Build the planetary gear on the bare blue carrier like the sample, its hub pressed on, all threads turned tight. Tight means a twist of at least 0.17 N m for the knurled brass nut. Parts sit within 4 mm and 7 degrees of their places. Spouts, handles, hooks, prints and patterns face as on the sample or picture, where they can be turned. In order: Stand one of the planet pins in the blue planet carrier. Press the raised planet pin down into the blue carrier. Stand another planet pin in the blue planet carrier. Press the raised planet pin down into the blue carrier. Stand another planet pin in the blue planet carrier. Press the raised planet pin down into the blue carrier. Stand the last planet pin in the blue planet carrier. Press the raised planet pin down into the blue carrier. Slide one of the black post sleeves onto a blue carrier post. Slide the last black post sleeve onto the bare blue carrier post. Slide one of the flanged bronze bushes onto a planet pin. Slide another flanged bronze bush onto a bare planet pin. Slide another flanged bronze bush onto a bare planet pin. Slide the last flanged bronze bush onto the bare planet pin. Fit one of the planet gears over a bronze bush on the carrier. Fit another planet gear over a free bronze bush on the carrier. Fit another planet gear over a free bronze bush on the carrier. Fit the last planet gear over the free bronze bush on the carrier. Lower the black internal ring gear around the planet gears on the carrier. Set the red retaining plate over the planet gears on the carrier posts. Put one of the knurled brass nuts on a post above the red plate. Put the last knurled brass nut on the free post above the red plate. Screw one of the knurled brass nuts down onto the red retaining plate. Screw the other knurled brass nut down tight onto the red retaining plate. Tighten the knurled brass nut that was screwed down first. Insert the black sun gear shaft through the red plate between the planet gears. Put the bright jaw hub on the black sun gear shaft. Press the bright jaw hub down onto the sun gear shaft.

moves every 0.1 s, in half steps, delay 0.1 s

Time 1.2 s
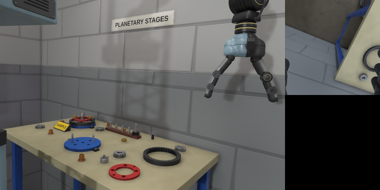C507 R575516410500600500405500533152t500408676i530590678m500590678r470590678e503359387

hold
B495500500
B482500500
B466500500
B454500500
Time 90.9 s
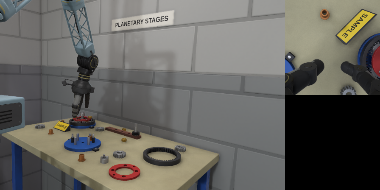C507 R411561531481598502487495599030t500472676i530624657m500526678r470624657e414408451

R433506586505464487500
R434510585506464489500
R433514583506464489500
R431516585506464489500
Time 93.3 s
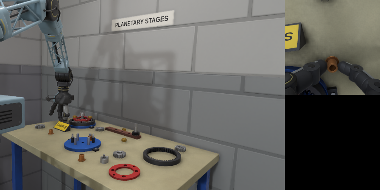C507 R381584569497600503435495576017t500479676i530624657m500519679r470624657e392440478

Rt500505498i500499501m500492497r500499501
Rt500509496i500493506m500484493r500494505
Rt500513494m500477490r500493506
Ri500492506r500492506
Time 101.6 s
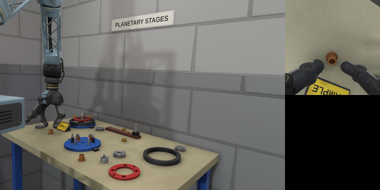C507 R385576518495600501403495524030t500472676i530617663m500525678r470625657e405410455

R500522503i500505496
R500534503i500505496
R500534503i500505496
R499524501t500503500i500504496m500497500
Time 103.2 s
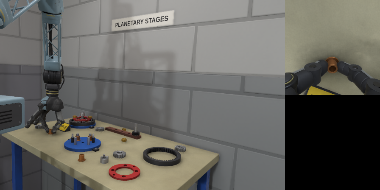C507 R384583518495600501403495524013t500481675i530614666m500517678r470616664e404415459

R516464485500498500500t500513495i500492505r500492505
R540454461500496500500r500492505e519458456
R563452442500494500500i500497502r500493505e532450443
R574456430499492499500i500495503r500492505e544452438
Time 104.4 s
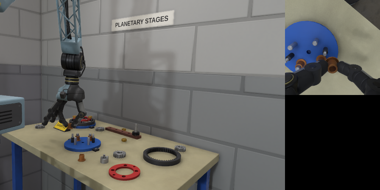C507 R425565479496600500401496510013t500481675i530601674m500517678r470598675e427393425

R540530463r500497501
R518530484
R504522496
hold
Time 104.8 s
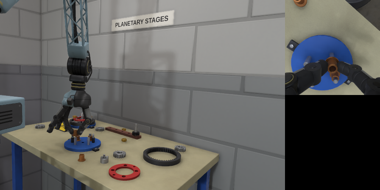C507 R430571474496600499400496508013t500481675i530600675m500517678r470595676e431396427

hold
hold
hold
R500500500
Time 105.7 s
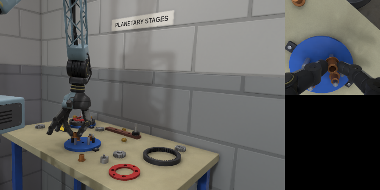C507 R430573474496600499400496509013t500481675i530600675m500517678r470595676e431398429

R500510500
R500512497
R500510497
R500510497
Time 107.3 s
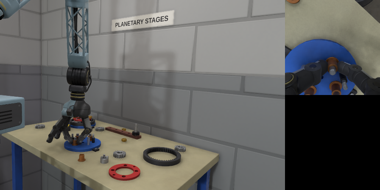C507 R430581474496600499400496508013t500481675i530599675m500517677r470595676e433402435

R500500500t500511496i500499500m500483493
Rt500504499m500493498
Rt500499500i500501500m500500501
Ri500501500m500501500
Rt500499500
Rm500500499
Rt500497499m500502499
R500498500t500495500i500507496m500505500r500508496
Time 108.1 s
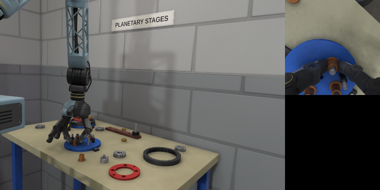C507 R430581474496600499400496508018t500478676i530600675m500519678r470595676e432402435

R501486499t500494500i500513492m500506500r500519490
R502472496t500498500i500518488m500502500r500520488
R508458485501490499500t500497500i500516488m500503500r500515489
R514452471503480500500i500509493r500506495
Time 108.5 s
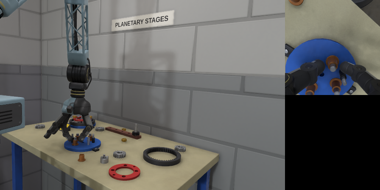C507 R431576473496600499400496505027t500474675i530618663m500524678r470613666e432399430

R522464458504472502500i500505496r500507495
R526482449507466502500i500505496
R529496446507462502500i500505496
R528500445507462502500r500507494
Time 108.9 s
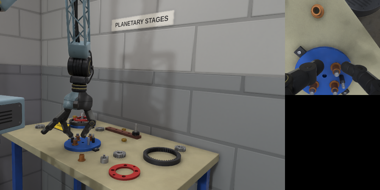C507 R436570463495600502402496481030t500472676i530623659m500526678r470619662e438394417

R528506445506462503500
R529508446506462503500
R529512446506464503500
R528514447506464503500
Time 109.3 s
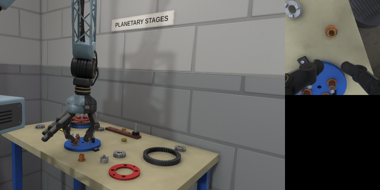C507 R442572451492600505411495454030t500472676i530625657m500526678r470624657e448395406

R523516454504468504500
R520518463504474504500
R514518474503482503500
R508516485501490501500
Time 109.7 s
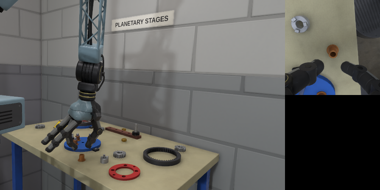C507 R446575444489599506421495439030t500472676i530625657m500526678r470625657e456397399

R502510493500496500500
hold
hold
hold
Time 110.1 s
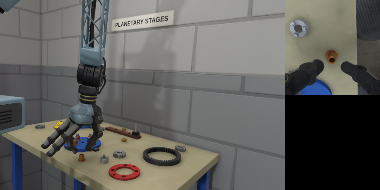C507 R446577442488599506423495436030t500472676i530625657m500526678r470625657e459399398

R500504500497500497500
R500508500492500494500
R498516504489500491500
R498522504488500490500e466506575
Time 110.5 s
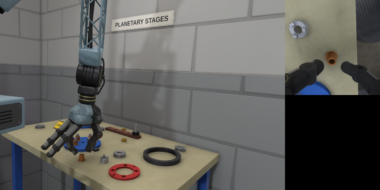C507 R446579442492600502423495436030t500472676i530625657m500526678r470625657e455399406

R497522503489500491500e473510565
R499520501e481512550
R500516500497500497500t500504500m500496500e489510532
R500510500e494506517
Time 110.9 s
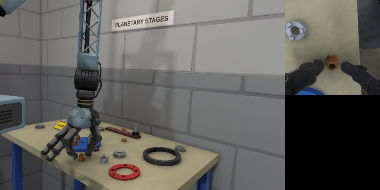C507 R446583442496600497423495436029t500473676i530625657m500525678r470625657e451401417

Rt500504500m500496500e497502508
Rt500504500m500496500
Rt500504500m500496500
Rt500504500m500496500
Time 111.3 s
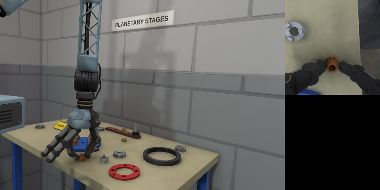C507 R446584442496600497423495436019t500478675i530625657m500520678r470625657e451402418

Rt500504500m500496500
Rt500499500m500499500
Rt500504498i500498502m500493497r500499501
Rt500509497i500494505m500485494r500495504
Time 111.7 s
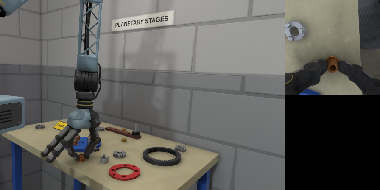C507 R446584442496600497423495436017t500479676i530625657m500519678r470625657e451402418

Rt500514495i500493506m500479491r500491507
R500490500i500492506m500481492r500492506
R500478503t500513495i500492506m500480492r500492506
R501458516500504500500i500492506r500492505
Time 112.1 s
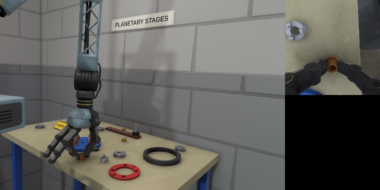C507 R446582443496600497423495436013t500480675i530615665m500517677r470615665e451400415

R500440535500512500500i500492505r500492505
R499440564500520500500i500492505r500492505
R495452586500528500500i500492505r500492505
R494470600499532501500i500492505r500492505
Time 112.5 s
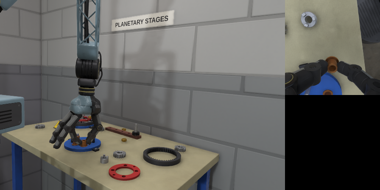C507 R446570455496600497415495447013t500480675i530606671m500517677r470605671e449396408

R494486600499530501500i500493504r500491504
R496500585500526500500
R497510568501520499500t500513495r500495502
R498514542501514499500
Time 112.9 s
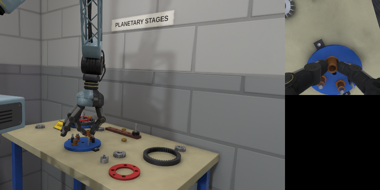C507 R445569473496600497407495465013t500480675i530599675m500517677r470596675e448399417

R499514523500508500500i500498501
R498508507
R500502503
hold
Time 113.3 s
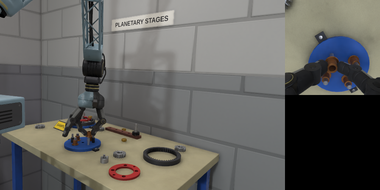C507 R444571476495600497405495468013t500480675i530598676m500517677r470595676e449401420

hold
hold
R499502499501500499500
R499506499
R499508499501500499500
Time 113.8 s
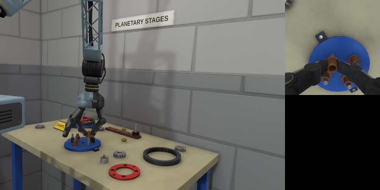C507 R444572476496600498405496468013t500480675i530598676m500517677r470595676e448401421

R500510500
R500510500
R500510500
R500512497
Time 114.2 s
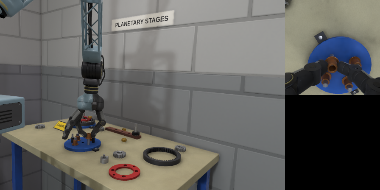C507 R444574476496600498405496468013t500480675i530598676m500517677r470595676e448402422

R500512497
R500512497
R499510499
R499510499
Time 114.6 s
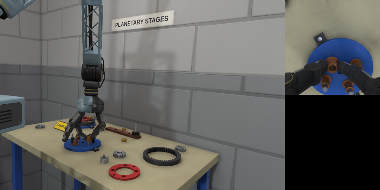C507 R444576476496600498405496468013t500480675i530598676m500516677r470595676e449404424

R500510497
R501512499
R500512500
R500510500
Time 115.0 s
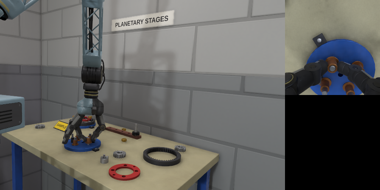C507 R444579475496600498405496468013t500480675i530598676m500517677r470595676e449405426

R500510500
R500508500
R500506500
hold
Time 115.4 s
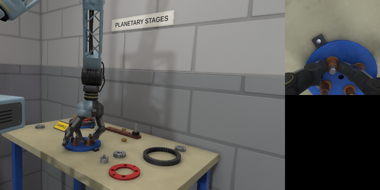C507 R444581476496600498405496468013t500480675i530598676m500517677r470595676e449406427

hold
Rt500508497m500488495
Rt500501499m500498499
Rt500499500m500501500
hold
Rt500499500
Rt500499500m500501500
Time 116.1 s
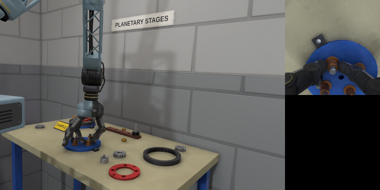C507 R444581476496600498405496468017t500479675i530598676m500519678r470595676e449406427

Rt500496500m500504500
R500498500t500495500
R500482500t500497500i500505497r500505498
R503464497i500515491r500517491
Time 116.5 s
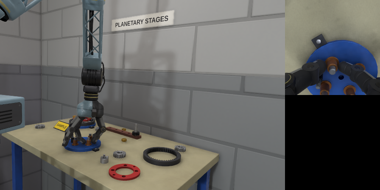C507 R444580475496600498405496468024t500475675i530598676m500522678r470595676e449406426

R522444488500502500500t500496500i500516490m500505500r500520488
R548436475500506497500t500493500i500516489m500508500r500518488
R575454461501508499500t500490500i500514490m500511500r500514490
R591484452501510499500t500488500i500510492m500511500r500509493
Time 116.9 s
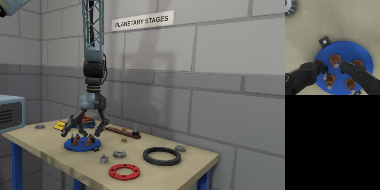C507 R451569472498600498405497470034t500470676i530616664m500528678r470616664e450399413

R600510449501510499500t500488500i500506495m500511500r500505495e534506460
R597522449500510497500t500492500i500503497
R588530454500510497500r500505496
R578536461500508497500r500505496
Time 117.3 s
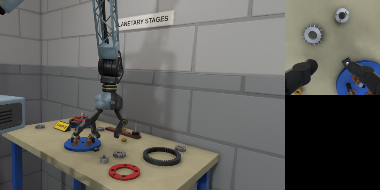C507 R471571461498600499403498477057t500459676i530624658m500539678r470619662e458401406

R555536471500506497500
R528526486r500503497
R510514493
R501506499500502500500
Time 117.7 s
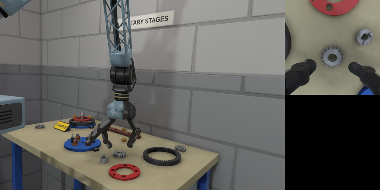C507 R481577456499600500402499481059t500458676i530624657m500540678r470624658e463405406

R500500500
hold
R500500500
R499512499500496500500
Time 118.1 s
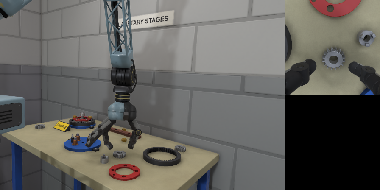C507 R481578456499600500402499482059t500458676i530624657m500540678r470625657e463405406

R497524497500492500500
R497530497
R499526499500496500500t500501500m500499500
R497516500t500504500m500495500
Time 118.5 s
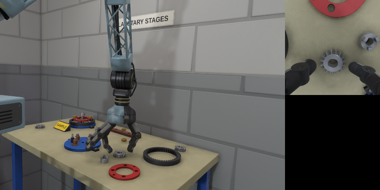C507 R481583456499600500402499478059t500458676i530624657m500540678r470625657e466409409

R497510500t500505500
Rm500495500
Rt500505500m500495500
Rt500505500m500495500
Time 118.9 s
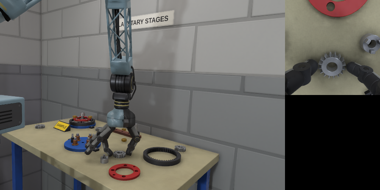C507 R481584456499600500403499477050t500462676i530624657m500535678r470625657e466409410

Rm500495500
Ri500500501m500495499r500499501
Rt500510498i500496504m500484496r500494505
Rt500517495i500493506m500474491r500493506
Rt500519494i500493506m500471490r500492506
R500498500t500520494i500492506m500470490r500492506
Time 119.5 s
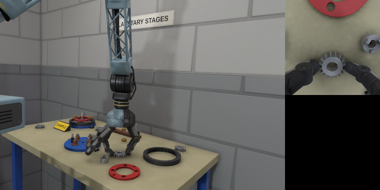C507 R481584456499600500403499477043t500465676i530620661m500531678r470619661e466409410

R499486501i500492506r500492506
R491470502500496500500i500492506r500492505
R464456511500486500500i500492505r500492505
R431450523500474500500i500492505r500492505
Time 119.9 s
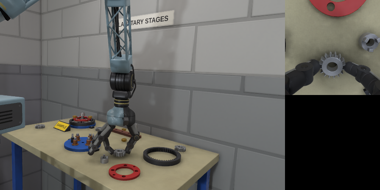C507 R479580456499600500403499475042t500466675i530611668m500531678r470609669e463406408

R408452533499466499500i500492504r500492505
R401460537499462499500i500492504r500492505
R398468537500462500500i500493503r500493503
R397474535500462503500i500493503
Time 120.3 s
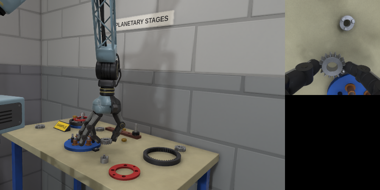C507 R460571463500600499412500452042t500466675i530601673m500531678r470600674e451399410

R397480535499462501500
R399488535500462500500r500498501
R409500532500466500500
R424512527500470503500
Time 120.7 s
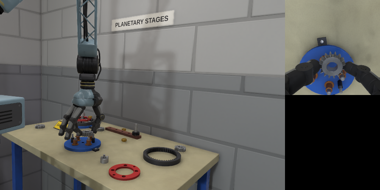C507 R439568471501600499429500430042t500466675i530595676m500531678r470596676e443397417

R451520518500480503500
R477522508
R493514501
hold
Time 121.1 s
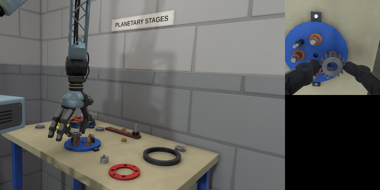C507 R430572474500600499438499422042t500466675i530595676m500531678r470595676e442399423

hold
hold
hold
R500502503
R500508503499500499500
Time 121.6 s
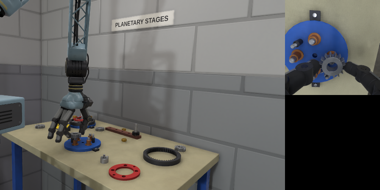C507 R430572474500600499437499422042t500466675i530595676m500531678r470595676e443400423

R500510503
R500510503
R500508500
R501510499
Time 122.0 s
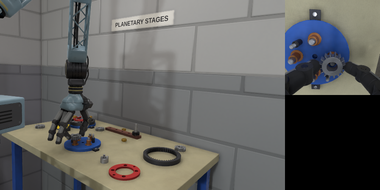C507 R430574474500600498437499422042t500466675i530595676m500531678r470595676e442401425

R500510500
R500510500
R500508500
R500508500
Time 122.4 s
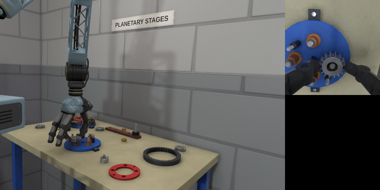C507 R430577474500600498437499422042t500466675i530595676m500531678r470595676e442402428

R500510500
R500510500
R500510500
R500510500
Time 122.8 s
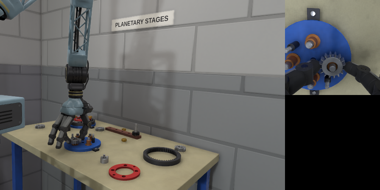C507 R430579474500600498438499422042t500466675i530595676m500531678r470595676e442404430

R500508500
R500504500
hold
hold
Rt500511497m500483495
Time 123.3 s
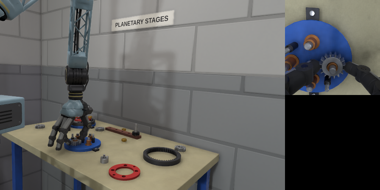C507 R430580474501600498438499422044t500465676i530595676m500532678r470595676e442404431

Rt500501500m500498500
Rt500499500m500501500
hold
Rt500499500
Rm500500499
Rt500496500m500504500
R500498500t500495500
R500488500i500502499r500502499
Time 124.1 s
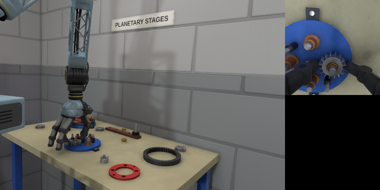C507 R430580474501600498438499422052t500461676i530595676m500536678r470595676e442404431

R500476500t500499500i500514493r500515492
R507452499500502500500t500498500i500520489m500503500r500520489
R518434499499506501500i500519488m500503500r500520488
R554444502500518500500i500515489r500515489
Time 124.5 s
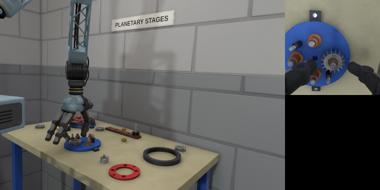C507 R431573474501600498437499423056t500459676i530611668m500538678r470611668e442401426

R592472505500532500500i500511492r500510492
R611492509501538501500
R616500508501540501500i500504497r500505496
R614502506500540500500
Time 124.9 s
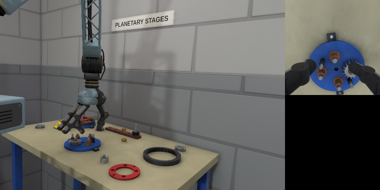C507 R453567476499600499419499442059t500458676i530624658m500540678r470623659e451400414

R612504506500538500500
R613504508500538500500r500502498
R615504503500538497500
R614506506500538497500
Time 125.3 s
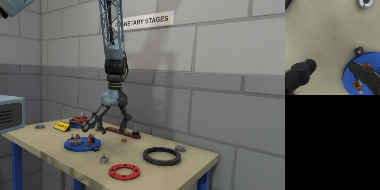C507 R477568477499600499406498467059t500458676i530624657m500540678r470623659e461405411

R611508509501538499500r500503497
R613510508501540499500
R613510505501540499500
R612510506500538497500
